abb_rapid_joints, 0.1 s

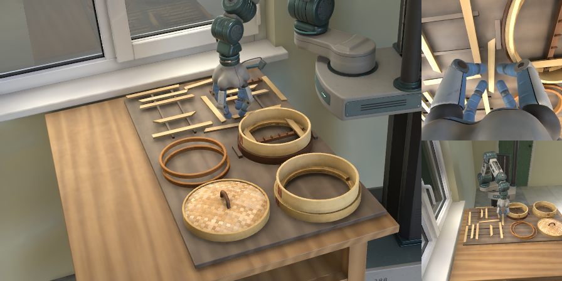R joints 52 -89 25 111 0 45 -14, 456 91 78, 0 0 -100, 63 77 0, 37, tips 0 -28 157, 28 0 157, 0 28 158, -28 0 158. Torso joints 582. Base. Camera 622 1754 1045, -4 -84 -54, -99 11 -8
MoveAbsJ [52.3,-89.4,24.6,110.6,0.1,44.8,-13.7], vmax, fine, tool0;
g_MoveTo 36.8;
Set_thumb [0.0,-28.0,157.3];
Set_index [27.8,0.0,157.4];
Set_middle [0.0,27.8,157.7];
Set_ring [-27.8,0.0,157.7];
Set_torso [582.4];
Set_base [0.0,0.0,0.0];

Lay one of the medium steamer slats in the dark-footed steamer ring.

MoveAbsJ [52.0,-88.6,25.8,109.8,0.1,44.4,-14.3], vmax, fine, tool0;
g_MoveTo 36.5;
Set_thumb [0.0,-27.5,157.8];
Set_index [28.1,0.0,157.5];
Set_middle [0.0,27.5,157.9];
Set_ring [-27.5,0.0,157.8];
